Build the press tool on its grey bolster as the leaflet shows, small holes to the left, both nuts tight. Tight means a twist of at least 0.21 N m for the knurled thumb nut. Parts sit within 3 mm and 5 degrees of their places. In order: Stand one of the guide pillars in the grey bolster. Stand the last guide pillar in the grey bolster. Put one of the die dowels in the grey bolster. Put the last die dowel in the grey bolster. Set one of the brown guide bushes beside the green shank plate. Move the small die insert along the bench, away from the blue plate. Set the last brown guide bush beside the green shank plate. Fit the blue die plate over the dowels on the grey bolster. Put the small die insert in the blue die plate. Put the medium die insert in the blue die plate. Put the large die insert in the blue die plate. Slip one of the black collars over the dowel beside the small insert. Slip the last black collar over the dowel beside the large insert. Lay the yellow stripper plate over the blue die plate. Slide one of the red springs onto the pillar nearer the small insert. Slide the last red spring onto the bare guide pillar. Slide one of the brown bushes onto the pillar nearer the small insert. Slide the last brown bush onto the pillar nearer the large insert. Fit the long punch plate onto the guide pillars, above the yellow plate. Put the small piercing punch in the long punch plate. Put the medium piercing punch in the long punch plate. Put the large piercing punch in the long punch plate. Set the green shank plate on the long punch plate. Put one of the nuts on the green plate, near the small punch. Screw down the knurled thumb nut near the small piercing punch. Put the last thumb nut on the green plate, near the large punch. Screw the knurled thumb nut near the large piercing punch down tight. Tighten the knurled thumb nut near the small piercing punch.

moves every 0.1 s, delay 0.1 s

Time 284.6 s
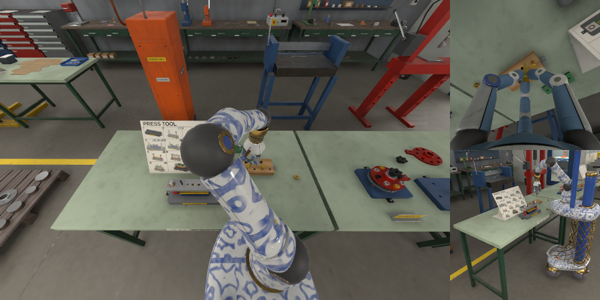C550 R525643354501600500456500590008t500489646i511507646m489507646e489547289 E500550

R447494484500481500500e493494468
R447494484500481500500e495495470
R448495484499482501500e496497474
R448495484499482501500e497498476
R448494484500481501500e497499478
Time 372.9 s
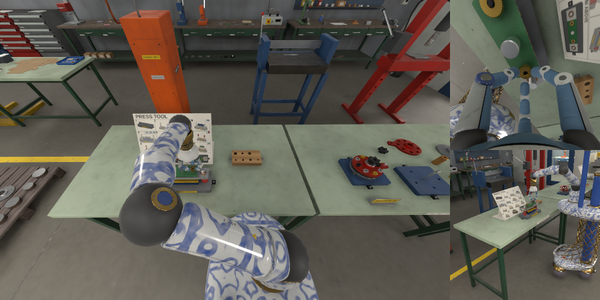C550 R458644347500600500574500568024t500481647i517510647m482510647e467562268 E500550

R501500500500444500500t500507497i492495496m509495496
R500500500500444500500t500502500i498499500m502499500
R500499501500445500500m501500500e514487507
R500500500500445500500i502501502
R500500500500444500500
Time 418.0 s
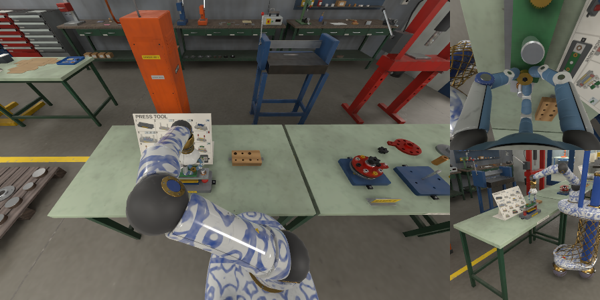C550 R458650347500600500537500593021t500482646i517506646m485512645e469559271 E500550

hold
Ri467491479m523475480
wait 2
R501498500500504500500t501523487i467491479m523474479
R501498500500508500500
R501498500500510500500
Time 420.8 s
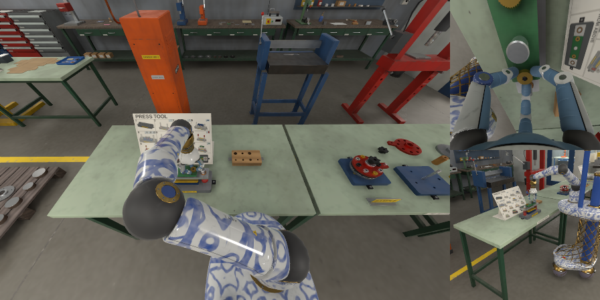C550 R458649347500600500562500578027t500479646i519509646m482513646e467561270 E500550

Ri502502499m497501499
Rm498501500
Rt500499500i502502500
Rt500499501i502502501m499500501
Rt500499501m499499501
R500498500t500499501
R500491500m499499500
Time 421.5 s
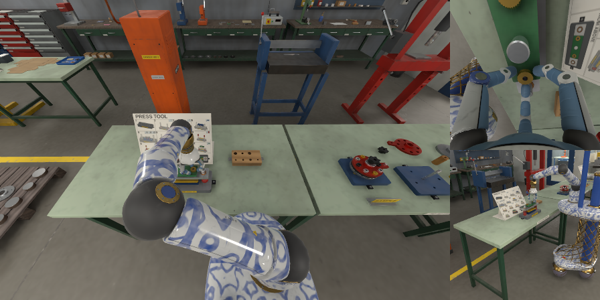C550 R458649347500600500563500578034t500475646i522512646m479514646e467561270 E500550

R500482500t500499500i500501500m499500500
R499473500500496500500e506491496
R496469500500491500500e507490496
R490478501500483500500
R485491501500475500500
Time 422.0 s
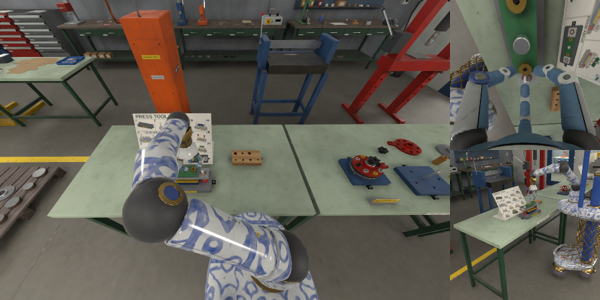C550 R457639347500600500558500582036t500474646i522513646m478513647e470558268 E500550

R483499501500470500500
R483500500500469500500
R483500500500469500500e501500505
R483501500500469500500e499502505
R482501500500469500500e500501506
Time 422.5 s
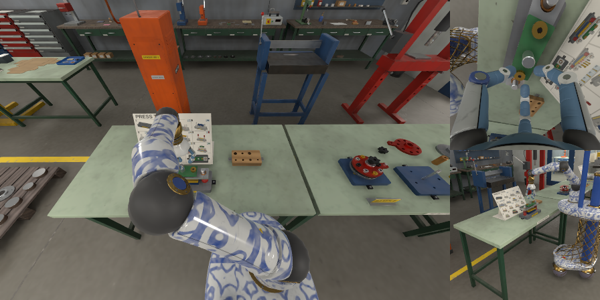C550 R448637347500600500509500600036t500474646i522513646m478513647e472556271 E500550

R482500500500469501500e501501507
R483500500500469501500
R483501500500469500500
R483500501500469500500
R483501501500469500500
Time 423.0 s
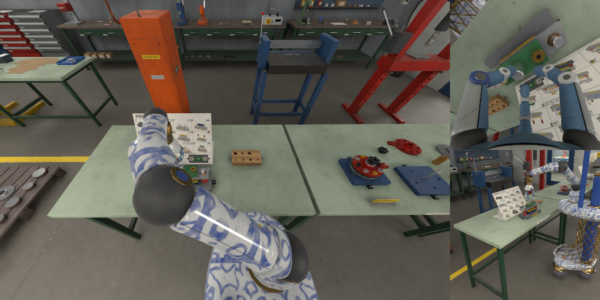C550 R439637347500600500454500589036t500474646i522513646m478513647e472557275 E500550

R484502500500471500500
R485505500500475500500e496506505
R490511500500483501500
R495517500500491501500
R499516500
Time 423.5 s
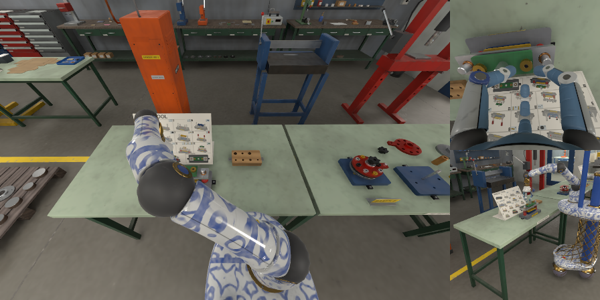C550 R431640347500600500418500558036t500474646i522513646m477513647e471559278 E500550

R500511500
hold
hold
hold
R500505499
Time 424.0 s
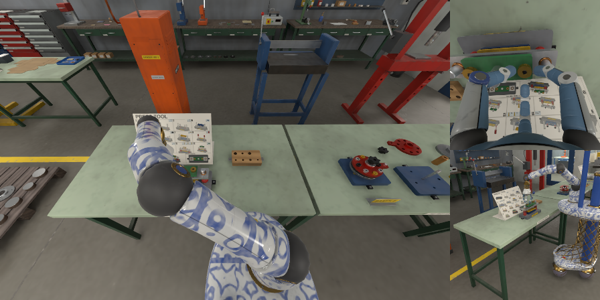C550 R431645347500600500417500555036t500474646i522513646m477513647e470561279 E500550

R500510499
R500511499
R501509500
R501505500
hold
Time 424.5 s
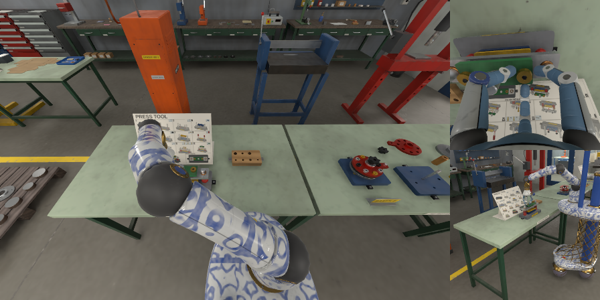C550 R431649347500600500417500556036t500474646i522513646m477513647e469562279 E500550

R500500500
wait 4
R500501500
hold
hold
Rt500502500i498499500m502499500
Rt500508500i493496500m507496500
Rt500511500i490494500m510494500
Ri493496500m507496500
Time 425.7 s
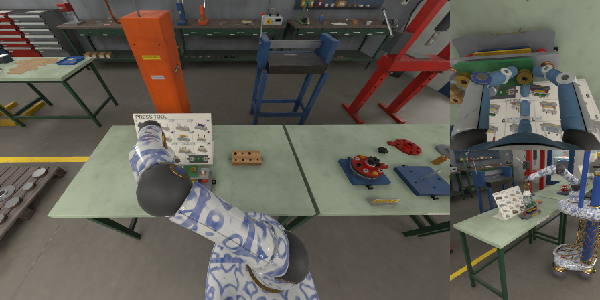C550 R431650347500600501417499556028t500478646i519511647m481511647e469562279 E500550

Rt500507496i489493494m510494495
Rt500516490i478486484m521488485
Rt500523485i470482476m529483478
Rm527485480
Ri472482478
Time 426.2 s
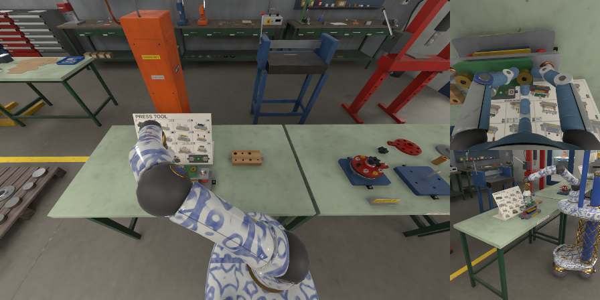C550 R431650347499600500417499556023t500480645i516511647m484509646e469562279 E500550

Rt500522488i472481478m526485481
R500500499500501499500
R500500499500504499500
R500500499500508499500
R500500500500510499500
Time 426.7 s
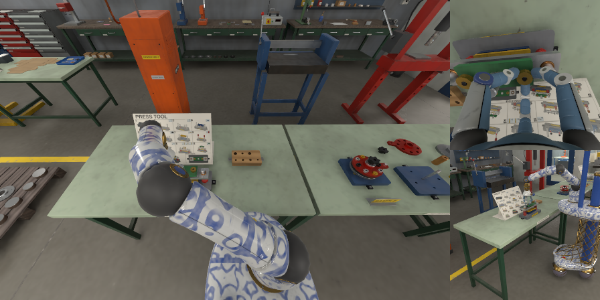C550 R431650347499600500419500559022t500481645i516511647m485510645e469562279 E500550

R500500500500511500500
R500499499500511500500e496504496
R500499499500511499500t500519490i473484481m520483485
R500499499501511499500t500520489i471484479m521482484
R500499499501510500500t500522488i470485477m522481482
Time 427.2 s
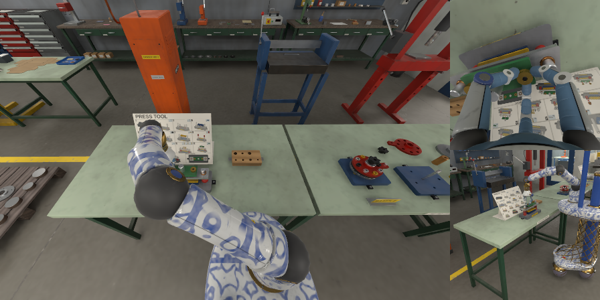C550 R431650347500600500433500574022t500481645i518508646m486511645e468564278 E500550

R499499499500506500500
Ri469486478m521480482
hold
hold
R500499499500504500500
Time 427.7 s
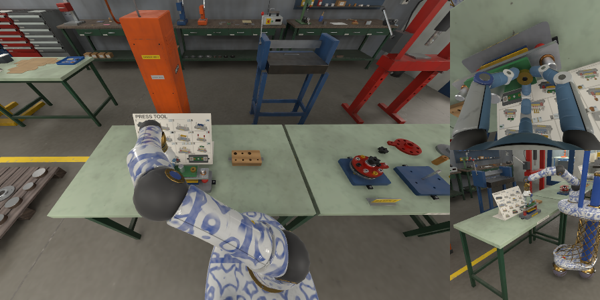C550 R431650347500600500438500579022t500481645i518507646m486511645e467564278 E500550

R500499499500508500500i469487478m521479482
R500499499501510500500
R499499499501510500500
R499499499500510500500
R499499499500510500500t501521488i469488478m520478482
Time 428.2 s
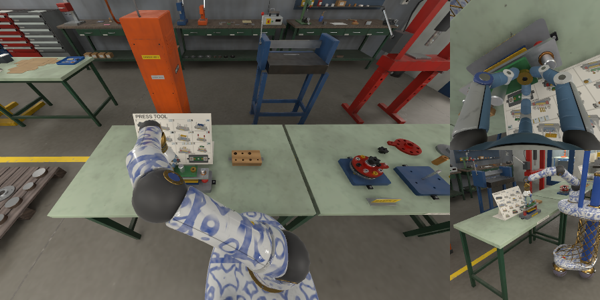C550 R431650347500600500450500586021t500481645i517507646m486511645e467564277 E500550

hold
hold
R500499499500501501500
hold
R500499499500501500500
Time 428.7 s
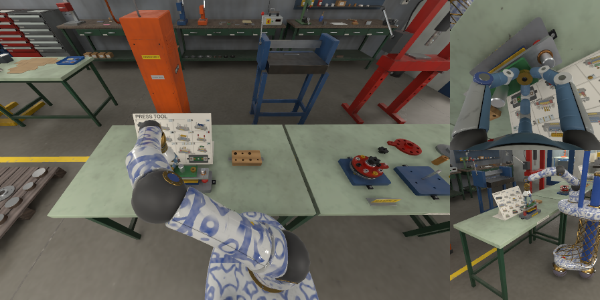C550 R431650347500600500456500590021t500481645i516508645m485510645e466565277 E500550

hold
hold
R500499499500504500500
R500499499500508500500
R500499499500510500500t501521488i470488479m521478482
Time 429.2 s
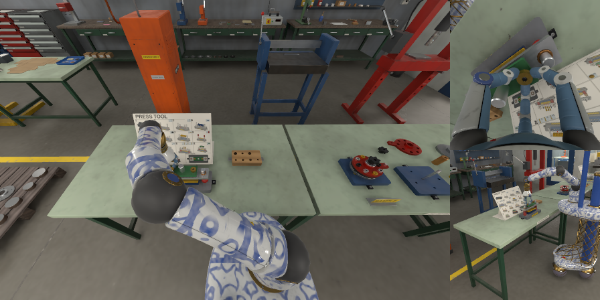C550 R431650347500600500459500591021t500481645i516508645m485510645e466565277 E500550

R500499499500509500500
R500499499500506500500
hold
hold
R500499499500504500500
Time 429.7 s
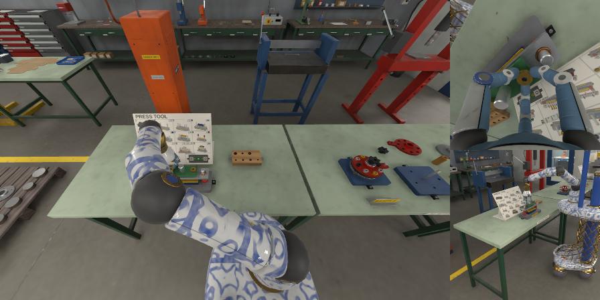C550 R431650347500600500468500595022t500481645i517508645m485510645e466565277 E500550

R500499499500507500500t501522488i469489479m520477482
R500499499500507500500
R500499499500507500500e497503496
hold
R501499500501503500500t501521488i469491479m521475481
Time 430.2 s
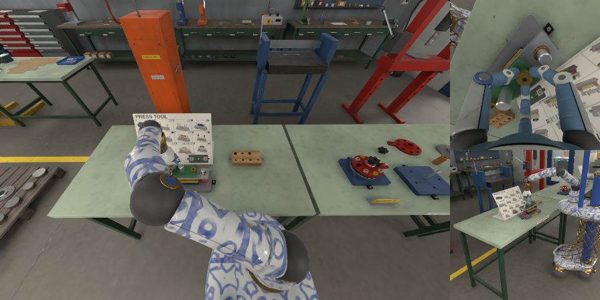C550 R431650347500600500477500597022t500481645i516507645m484510645e465566276 E500550

R501499500
R501499500500501500500
hold
hold
R501499499500505500500t501522489i470491481m521474481
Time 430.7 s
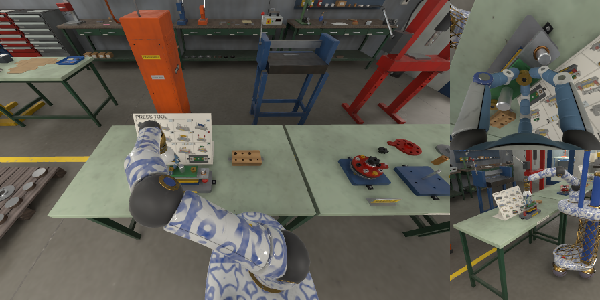C550 R431650347500600500478500598021t500481645i516508645m484510645e465567276 E500550

R501499499500509500500
R501499499500511500500
R501499500500511500500
hold
hold
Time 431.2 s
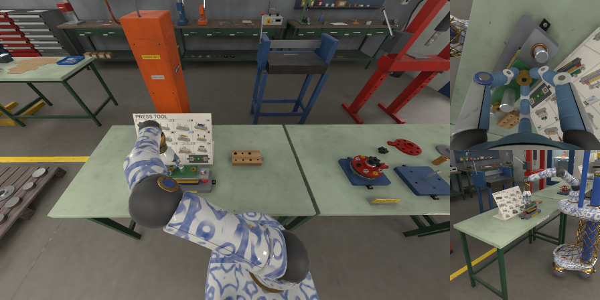C550 R431650347500600500492500600021t500480645i515508645m483510645e464567276 E500550

R501499499
hold
Rt501517492i477493487m520482486
Rt500506498i492498497m506493497
Rt500499500i501500500m499500500
Rt500499500m499500500
Rt500498500i501501500m498500500
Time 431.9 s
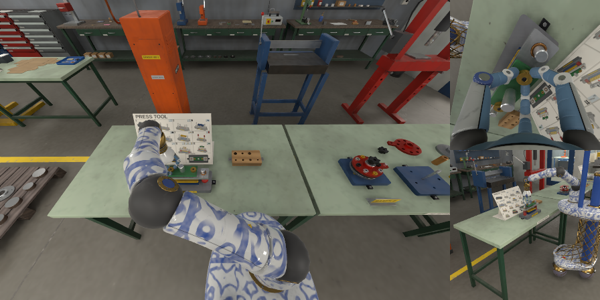C550 R431650347500600500493500600023t500480646i516508646m483510646e464567275 E500550

Rt500498499i501501499m498500499
hold
Rt500499500i500501499m498500500
Rm499500500
Rt500501500
R500499500500498500500t500501500
R500497500500483500500
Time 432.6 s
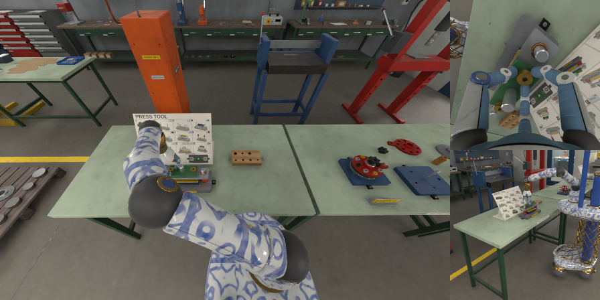C550 R431650347500600500493500600029t500477645i519510645m480511645e464567275 E500550

R500495500500468500500
R501495501500460500500t500499501i502501501m499501501e507492504
R501498501500458500500t500498501i503502501e506494504
R500500500500458500500t500498501m498501501
R500500500500461500500t500498501i502502501
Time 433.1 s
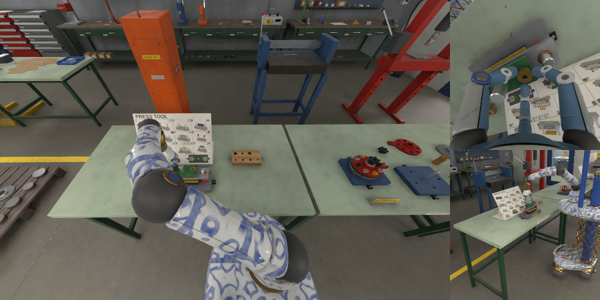C550 R431648347500600500449500586030t500477646i519511645m479512646e467564277 E500550

R500501500500476500500t500498500i502501501m499501500
R500502500500491500500
Rt500499500
hold
hold
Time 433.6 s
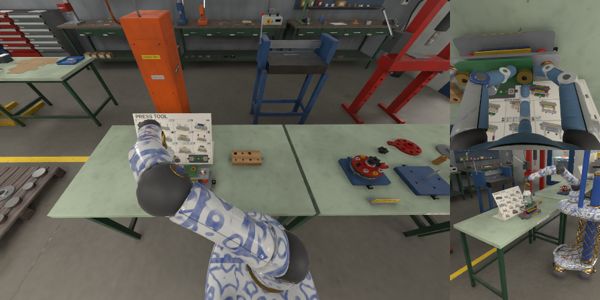C550 R431649347500600500417500555035t500474646i522513647m478513646e469562279 E500550

R500501499t500505500i495497500m504497500
Rt500511500i490495500m509495500
R501501500t500512500i490494500m510494500
Rt500503499i496498498m504498499
Rt500511493i485491490m514492491
Rt500520487i474484480m525485481
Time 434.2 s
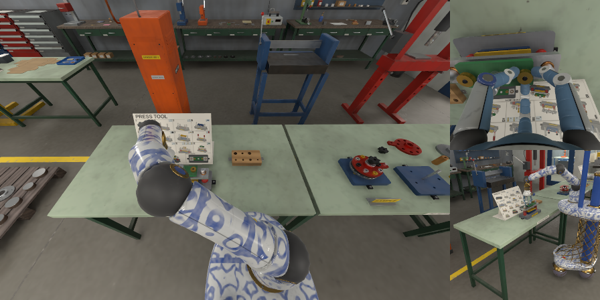C550 R431649347500600500417500555025t500480648i518511648m482511648e469562279 E500550

R500500500500504500500t500521488i473484481m526484481
R500499500500509500500t500520490i475485484m524486484
R500499500500511500500t500520489i475485483
R500499500500511500500i474486482m524484483
R500499500500511500500t500522487i470485479m526482480e496503497
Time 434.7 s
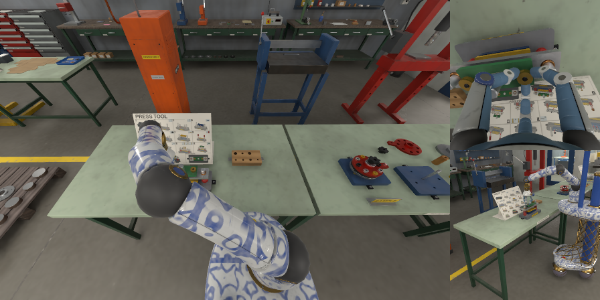C550 R431650347500600500422500562022t500481646i517508646m485510645e469562279 E500550

R500499499500511500500i470486479m525481481
R500499499500511500500t500523487m524481481
R500499500500510500500i469488479m524480481
R500499500500507500500
Ri468490480m522477481
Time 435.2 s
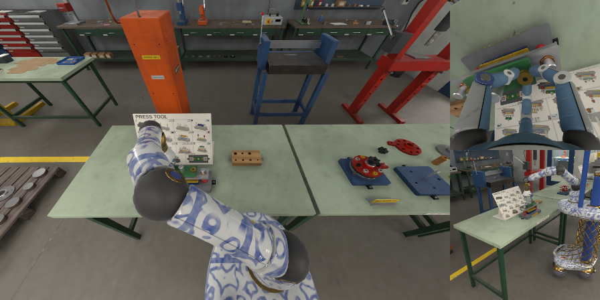C550 R431650347500600500436500577021t500482645i518506645m486513645e467564278 E500550

hold
hold
Ri468491480m522476481
hold
R500498500i467492480m521475481
hold
